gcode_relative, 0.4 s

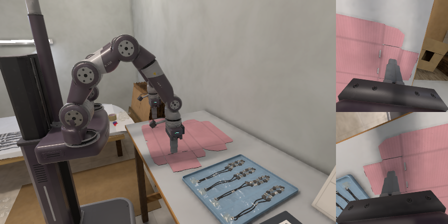R 435 -219 50, 0 0 -100, 0 100 0, 0. L 428 190 64, 0 1 -100, -1 100 1, 0. Base. Camera 229 -939 503, 23 91 -34, 97 -26 -3

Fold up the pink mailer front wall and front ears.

T1 G91 G1 X2.1 Y-0.5 Z-24.4
T2 G91 G1 X6.6 Y1.5 Z-38.1 A0.0 B0.0 C0.0 S0.2
